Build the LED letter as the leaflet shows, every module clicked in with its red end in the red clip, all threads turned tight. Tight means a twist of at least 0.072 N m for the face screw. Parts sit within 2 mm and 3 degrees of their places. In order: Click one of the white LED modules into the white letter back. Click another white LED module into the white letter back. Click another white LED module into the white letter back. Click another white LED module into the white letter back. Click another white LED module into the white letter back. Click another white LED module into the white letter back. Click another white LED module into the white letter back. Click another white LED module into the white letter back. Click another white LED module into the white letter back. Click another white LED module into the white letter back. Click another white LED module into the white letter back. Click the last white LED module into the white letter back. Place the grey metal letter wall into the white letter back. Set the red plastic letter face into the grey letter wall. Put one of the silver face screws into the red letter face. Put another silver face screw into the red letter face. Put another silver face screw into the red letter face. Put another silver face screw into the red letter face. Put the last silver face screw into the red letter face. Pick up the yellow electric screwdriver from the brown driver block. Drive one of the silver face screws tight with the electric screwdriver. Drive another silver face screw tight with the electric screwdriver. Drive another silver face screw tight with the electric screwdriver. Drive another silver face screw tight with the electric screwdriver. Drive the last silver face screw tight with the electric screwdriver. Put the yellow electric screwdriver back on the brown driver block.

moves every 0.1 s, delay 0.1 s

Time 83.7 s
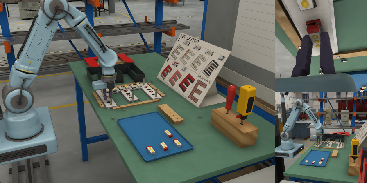C525 R467654551500600500592500539014e419539530

R500505500
R500505500
R500505500
R500507500
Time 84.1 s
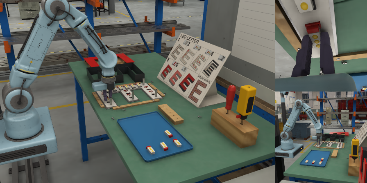C525 R467655551500600500592500539014e420540531

R500509500
R500509500
hold
hold
R500505500
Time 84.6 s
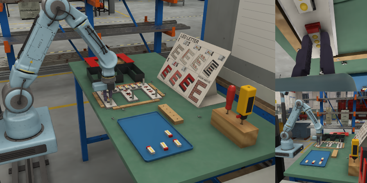C525 R467655551500600500592500539014e420540531

R499501500500501500510
R499500500500501500504
hold
hold
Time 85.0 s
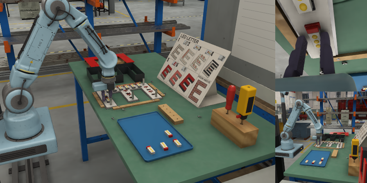C525 R467655551500600500593500538018e420540531

hold
hold
R500487500
R501472499500500501506
R505460495
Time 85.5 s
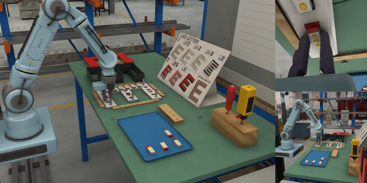C525 R467651551500600500593500538019e416538529

R511460489500500500500
R522473477
R532489466500499500500e513503485
R537501462
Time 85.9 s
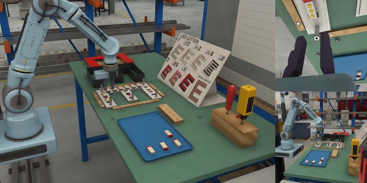C525 R474637544500600500592500538024e414536523

R537502461
R536502461
R537502461
R537503460
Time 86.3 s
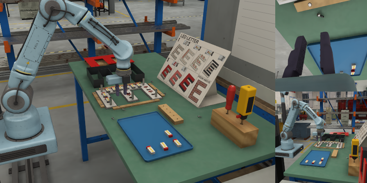C525 R490638527499600500592501539024e425540517

R537503461500499499500
R537502461
R536502462
R536502462
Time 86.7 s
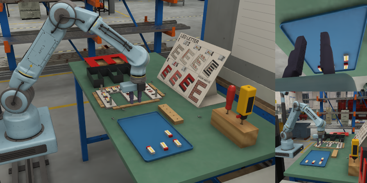C525 R506639509500600500592500540024e437547511

R536502461
R536502461
R537503461
R536506462
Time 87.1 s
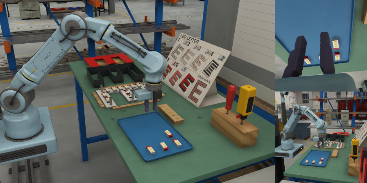C525 R522640493500600500592500540024e449558503

R532511466499499499500
R523517476e519527483
R512520488500500500500
R504513496
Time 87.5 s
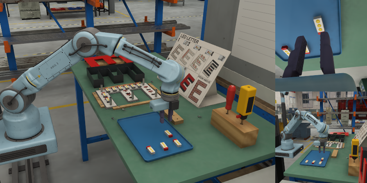C525 R534646480500600500591500541024e458570496

R501505499
R500500500
hold
R500501500
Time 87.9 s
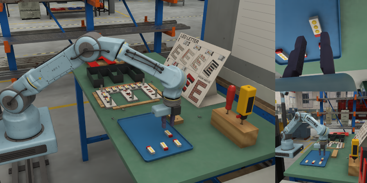C525 R534648479500600500591500540024e458571496

R500510498500499500500
R501520496
R502521497500499500500
R500516499
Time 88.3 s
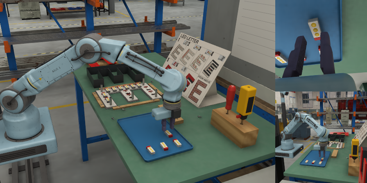C525 R535653478500600500591500541024e460574495

R498508499
R498502499
R499499499
hold
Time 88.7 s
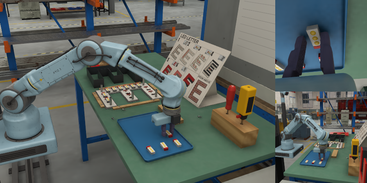C525 R534656478500600500591500542024e460574495

R500500500500500500475
hold
hold
hold
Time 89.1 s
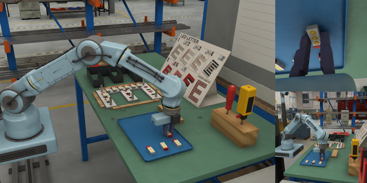C525 R534656478500600500591500542015e460574495

hold
hold
hold
hold
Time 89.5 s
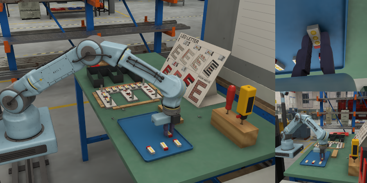C525 R534656478500600500591500542014e460574495

R500487500
R499474501500499500500
R495463508500493500500
R491463517500484500500
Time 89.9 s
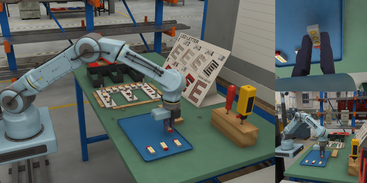C525 R533647479500600500589500546014e457569496

R485473530500472500500
R480486541500463500500
R477495546499458500500
R476498547499457500500
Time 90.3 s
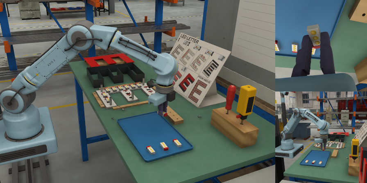C525 R525639495500600500555500583014e449559501

R476499547500457500500
R477498546500458500500
R477498546499457500500
R477499547499457500500e489489506
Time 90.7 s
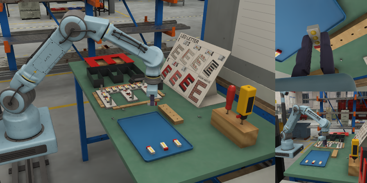C525 R515638515500600500493500600014e442552505

R477499547500458501500
R476498546500457501500
R476498547500457500500
R477499546500458500500
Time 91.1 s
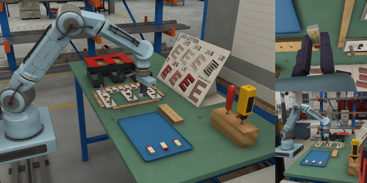C525 R504637538500600500429500570014e438548508

R477499546500458500500
R476498547500457500500
R476498545500458500500
R477499546500458500500
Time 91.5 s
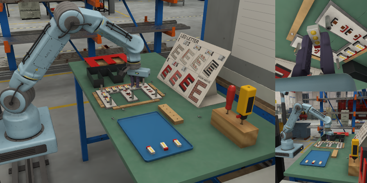C525 R495637556500600500402500520014e436547514

R478502545500459500500
R479506543500461500500
R485518530500473500500
R492529516500485500500
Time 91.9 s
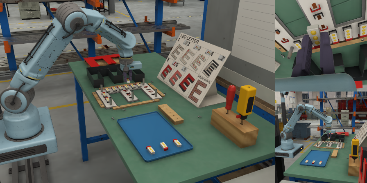C525 R487640573500600499406500467014e439550520

R497531506501494500500e515514503
R499525501
R500515500500500500500
hold
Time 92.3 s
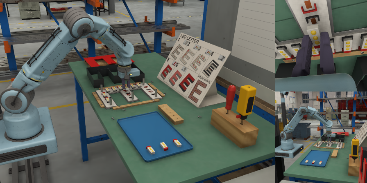C525 R486651575500600500408500462014e444554521

hold
hold
hold
R501504499
R502507499500501501500
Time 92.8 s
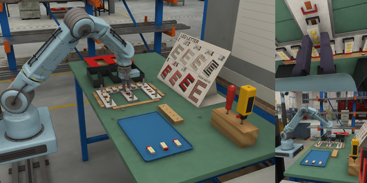C525 R486652575500600500408500462014e444555521

R501507500
R500504500500500500500
R500503500
R500504500
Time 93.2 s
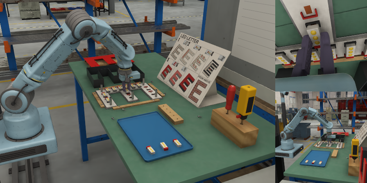C525 R486654574499600500407499462014e445556522

R500506500
R500506500
R500507500
R500509500
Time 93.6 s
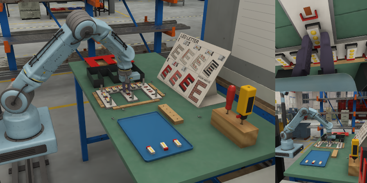C525 R486655575500600500407500462014e446556522

hold
hold
R500505499
R500502499500500501510
R500502499500500501504
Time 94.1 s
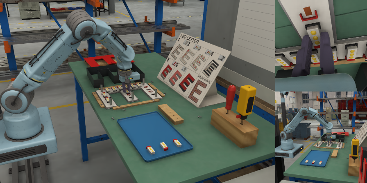C525 R486656574499600500407499462018e446557522

hold
hold
hold
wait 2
R500486500
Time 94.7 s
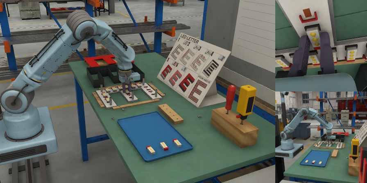C525 R486656574499600500407499462018e446557522

R499471499500500499506
R501459493500500499500
R506457485
R514472470
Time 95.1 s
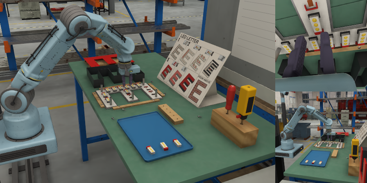C525 R488638570500600500408500462024e439550518

R520490457
R523500450
R523501449500501500500
R522502450e504504473
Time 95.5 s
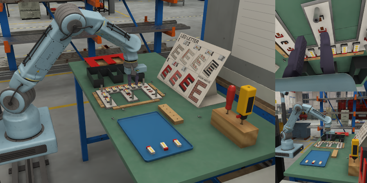C525 R497638548500600500407500463024e438549507

R523502449e505505473
R523502450e505506476
R523502451499501500500e505507478
R522502450
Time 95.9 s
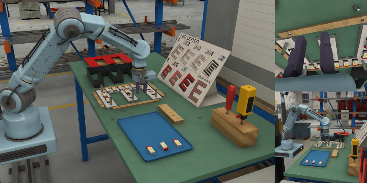C525 R506638529499600500407499463024e441551496

R523501449
R523502450
R523502450
R522502450
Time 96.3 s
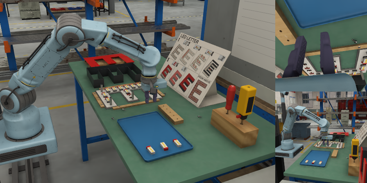C525 R517639505499600500407499464024e444556487

R522502449500501499500
R523502450
R523501450
R522502450
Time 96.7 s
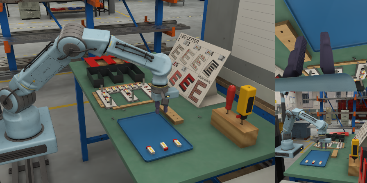C525 R527640483500600500407500464024e448564478

R522502450
R523505451
R520509456500501500500
R514517469
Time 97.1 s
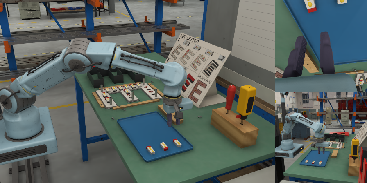C525 R535642464500600501406500465024e455576472

R508521483e508520490
R504514494e503511493
hold
R500500501
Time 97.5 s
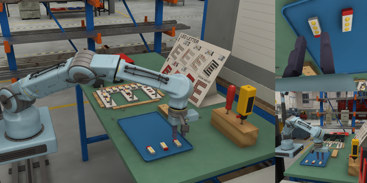C525 R537648460500600500406500465024e457582469

hold
hold
hold
R499510502500499500500
R499520504500498500500
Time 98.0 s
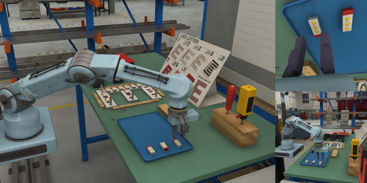C525 R537648460500600500406500465024e457582469

R499522504500498500500
R500516502
R501509501
R503503501
